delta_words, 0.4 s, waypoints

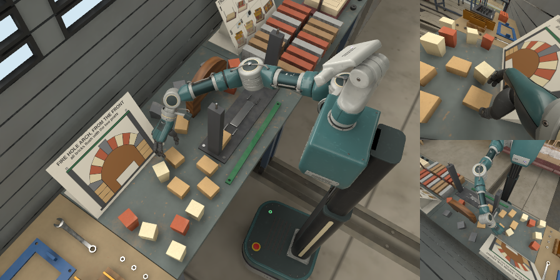R -162 1287 725, 20 96 -19, -69 0 -72, 64, tips 15 7 125, 24 86 126, 7 86 125, -10 40 66, -22 39 60. Base. Camera 1369, 0 86 51, 100 -1 0

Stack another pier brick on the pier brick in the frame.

R right 7 down 54 cw 1 open 1t500500500i500499500m500500500r500500499l501500500 B500500500
